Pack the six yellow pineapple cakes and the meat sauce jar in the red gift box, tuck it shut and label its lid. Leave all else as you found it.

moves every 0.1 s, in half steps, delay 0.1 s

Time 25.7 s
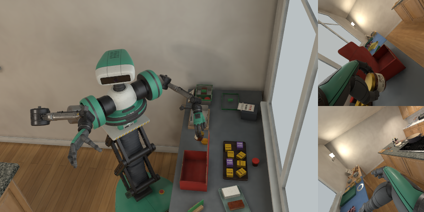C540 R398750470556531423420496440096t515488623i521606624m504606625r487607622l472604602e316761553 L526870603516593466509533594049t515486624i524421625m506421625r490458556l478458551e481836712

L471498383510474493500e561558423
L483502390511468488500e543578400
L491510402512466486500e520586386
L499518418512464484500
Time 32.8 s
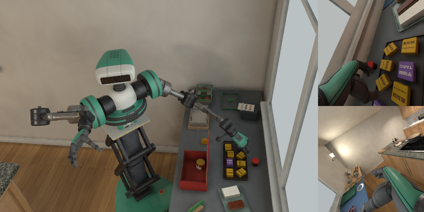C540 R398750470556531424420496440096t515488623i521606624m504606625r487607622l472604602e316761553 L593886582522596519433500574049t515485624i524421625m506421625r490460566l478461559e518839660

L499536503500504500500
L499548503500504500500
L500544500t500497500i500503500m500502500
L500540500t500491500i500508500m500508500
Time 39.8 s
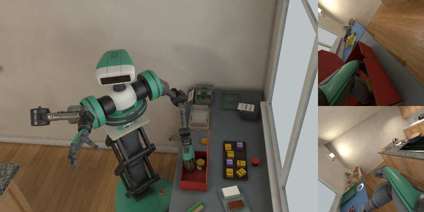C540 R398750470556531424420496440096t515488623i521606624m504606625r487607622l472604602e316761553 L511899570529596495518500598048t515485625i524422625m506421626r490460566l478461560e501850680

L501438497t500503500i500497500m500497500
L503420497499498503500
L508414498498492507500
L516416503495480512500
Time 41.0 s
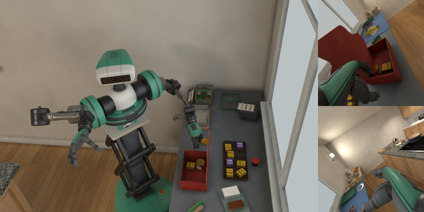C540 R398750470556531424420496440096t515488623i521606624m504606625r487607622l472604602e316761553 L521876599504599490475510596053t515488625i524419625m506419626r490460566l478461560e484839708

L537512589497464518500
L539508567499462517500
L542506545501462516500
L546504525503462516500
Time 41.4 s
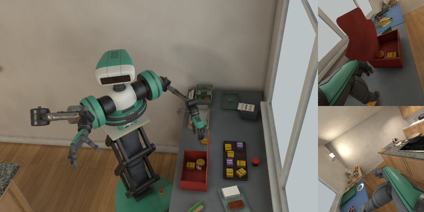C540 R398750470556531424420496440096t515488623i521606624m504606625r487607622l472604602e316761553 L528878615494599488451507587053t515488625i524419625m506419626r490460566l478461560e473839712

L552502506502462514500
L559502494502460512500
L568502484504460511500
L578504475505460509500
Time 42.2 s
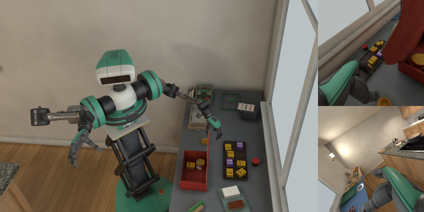C540 R398750470556531424420496440096t515488623i521606624m504606625r487607622l472604602e316761553 L554880610485598486414494551053t515488625i524419625m506419626r490460566l478461560e491846697

L591508424506462504500
L580512417506464504500
L563520421505472503500
L539528439502486499500
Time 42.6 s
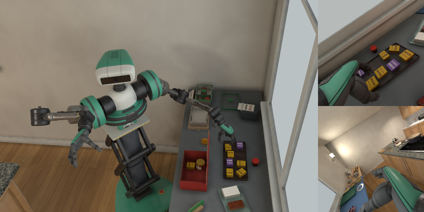C540 R398750470556531423420496440096t515488623i521606624m504606625r487607622l472604602e316761553 L574882593484598487404487523053t515488625i524419625m506419626r490460566l478461560e509847672

L519526462501496497500
L505516484
hold
hold
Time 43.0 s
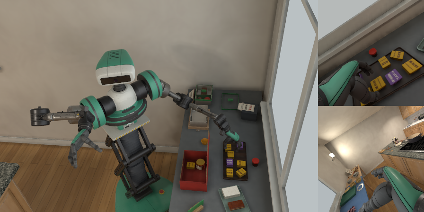C540 R398751470556531424420496440096t515488623i521606624m504606625r487607622l472604602e317761553 L578886587485598487403488519053t515488625i524419625m506419626r490460566l478461560e510847666

hold
L500520500500498500500
L500538500
L500548500500498500500
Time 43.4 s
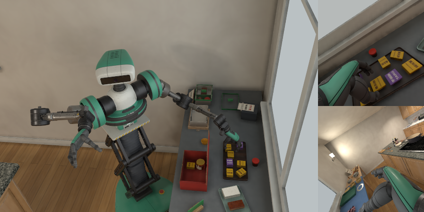C540 R398750470556531424420496440096t515488623i521606624m504606625r487607622l472604602e316761553 L578887587485598487403488519053t515488625i524419625m506419626r490460566l478461560e510848666

L500542500t500497500i500503500m500503500
L500538500t500491500i500508500m500509500
L500534500t500487500i500512500m500512500
L500520500t500489500i500511500m500511500
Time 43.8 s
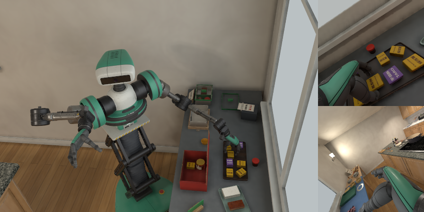C540 R398750470556531424420496440096t515488623i521606624m504606625r487607622l472604602e316761553 L578896587485598487402488518047t515484625i524422626m506422626r490460566l478461560e508850665

Lt500499499i500500499m500500499
L498502501t501494498i499500499m500500498r500500498l501499498
Lt501489497i499502499m500502498r500500497
Lt501491498r500500497l501500497
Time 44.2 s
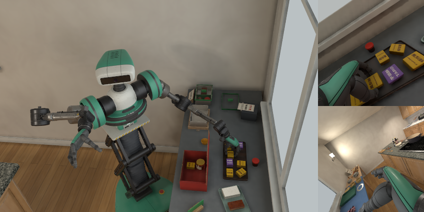C540 R398750470556531424420496440096t515488623i521606624m504606625r487607622l472604602e316761553 L578899587486598487402488518037t515479624i524427625m506427625r490460565l479461559e507850665

Lt500490498i500506499m500506499r500500497l501500497
Lt500491499r500500497
L500486500r500500497l500500498
L500464500r500500497l500500498
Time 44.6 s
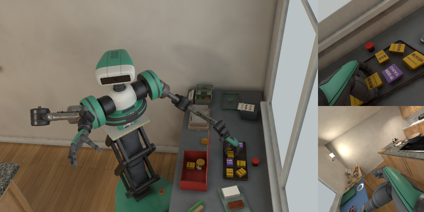C540 R398750470556531424420496440096t515488623i521606624m504606625r487607622l472604602e316761553 L578899587486598487402488518035t515478624i524428625m507428625r490460561l479461555e507850665

L497440509500504500500
L487428523498510501500t501490498r500499497l500499498
L469430546498520501500
L450440567496530499500
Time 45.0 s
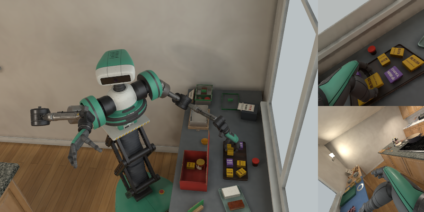C540 R398751469556531424420496440096t515488623i521606624m504606625r487607622l472604602e316761553 L577889589485598487403488521035t515478624i524428625m507428625r490460559l479460553e508848669

L433452578496538499500r499499499l500499499
L423462580496542499500
L418468571496542499500
L415474561496542499500r500499499l500499499
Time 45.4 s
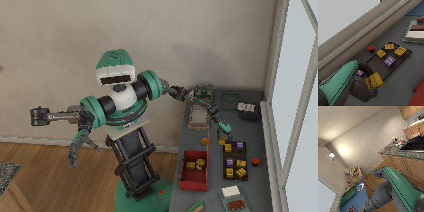C540 R398750470556531424420496440096t515488623i521606624m504606625r487607622l472604602e316761553 L565879603483598488410490543035t515478624i524428625m507428625r490459557l478459552e502844689

L410478552497540499500
L407482545499540498500
L408484534499542498500
L410484521501542497500
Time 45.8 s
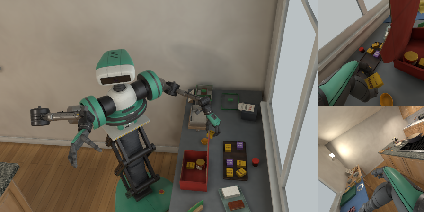C540 R398750470556531424420496440096t515488623i521606624m504606625r487607622l472604602e316761553 L545874615482598491428493569035t515478624i524428625m507428625r490458556l478458551e485843704

L415486502501542497500
L419488484501542497500
L431490461502540499500
L440490439504540499500
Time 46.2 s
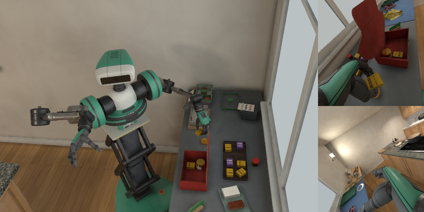C540 R398750470556531424420496440096t515488623i521606624m504606625r487607622l472604602e317761553 L528871615484599497451494587035t515478624i524428625m507428625r490458556l478458551e482841708

L451492415504540501500
L459496398503540501500
L466502389503538501500
L473510391503534501500
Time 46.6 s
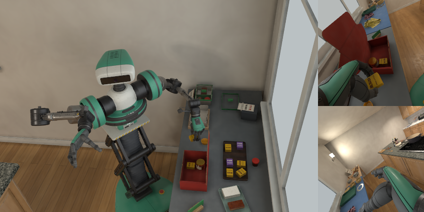C540 R398750470556531423420496440096t515488623i521606624m504606625r487607622l472604602e316761553 L519870601484599504473492596035t515478624i524428625m507428625r490458556l478458551e497838701

L481518395503530501500
L481530395501526504500
L481540403501520504500
L484544430501512502500
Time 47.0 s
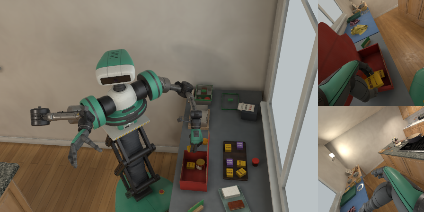C540 R398750470556531423420496440096t515488623i521606624m504606625r487607622l472604602e317761553 L514874580485598511495488599035t515478624i524428625m507428625r490458556l478458551e514836682

L491538459
L496522482
L498508494
hold
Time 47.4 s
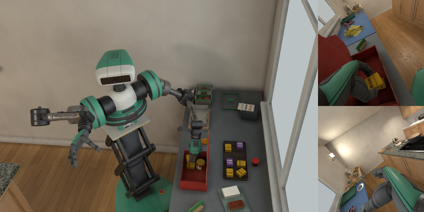C540 R398751470556531424420496440096t515488623i521606624m504606625r487607622l472604602e317761553 L512881570484598513501487599035t515478624i524428625m507428625r490458556l478458551e513843671

hold
hold
hold
L500520500
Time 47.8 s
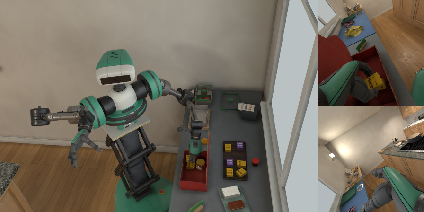C540 R398750470556531424420496440096t515488623i521606624m504606625r487607622l472604602e316761553 L512881570484598512501488599035t515478624i524428625m507428625r490458556l478458551e513843671

L500540500
L498546501
L498538501
L500532500
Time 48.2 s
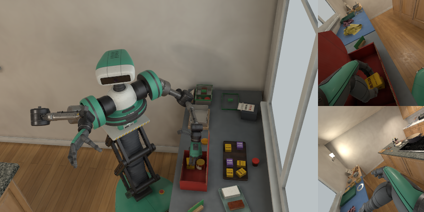C540 R398750470556531424420496440096t515488623i521606624m504606625r487607622l472604602e316761553 L512888570484598512501488599035t515478624i524428625m507428625r490458556l478458551e511844672

L501528502t501493499i499504500m499504500r500499500
L500516500t500497500i500501500m500501500
Lt500501500i500499500m500499500r500501500
L500500500t500501500r500501500
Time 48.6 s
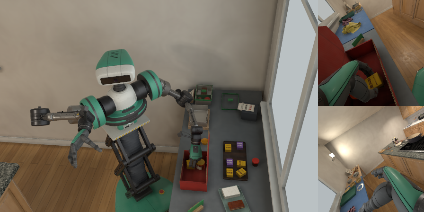C540 R398750470556531424420496440096t515488623i521606624m504606625r487607622l472604602e316761553 L512893570484598512501488599037t515479624i524427625m507427625r490457556l478458551e510846672

Lt500502500i500498500m500498500
Lt500502500i500498500m500498500
Lt500504500i500496500m500496500
Li500498500r500500501l500501501
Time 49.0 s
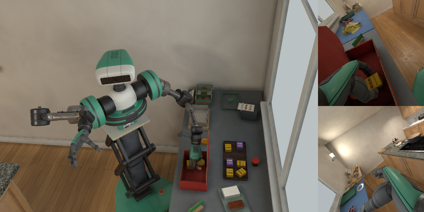C540 R398750470556531424420496440096t515488623i521606624m504606625r487607622l472604602e316761553 L512893570484598512501488599043t515482624i524424625m507424625r490458556l478458551e510845672

Li500498500r500502503
Lr500501506l501502505
Lr500501504l501501503
Lr500500503l501501506
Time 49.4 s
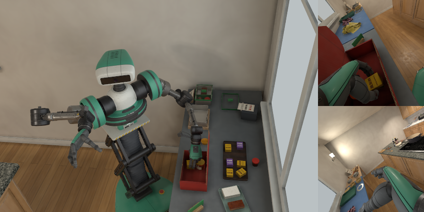C540 R398750470556531424420496440096t515488623i521606624m504606625r487607622l472604602e316761553 L512893570484598512501488599047t515484624i524422625m507422625r490460560l478460554e510845672

Lr500500502
Lr500500502l500501504
Lr500500502
Lr500500502
L500488500r500500502
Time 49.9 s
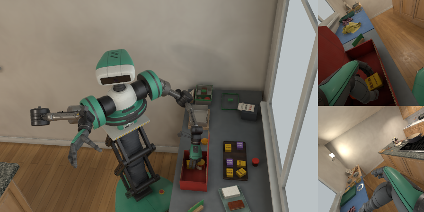C540 R398750470556531424420496440096t515488623i521606624m504606625r487607622l472604602e316761553 L512893570484598512501488599047t515484624i524422625m507422625r490460564l478461559e510845672

L500466500r500500502
L501442504t500506500i500494500m500495500
L503428510t500509500i500490500m500491500
L508428531497502497500i500492500e512472532
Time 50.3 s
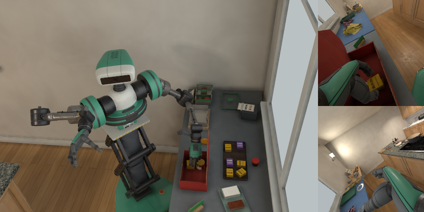C540 R398750470556531424420496440096t515488623i521606624m504606625r487607622l472604602e316761553 L512885571485598512500488599053t515487624i524419625m507419625r490460566l478461560e512843673

L516438564493504492500
L521454590491504486500e497438602
L524470600491506484500e469458605
L527482603493506483500e437486598
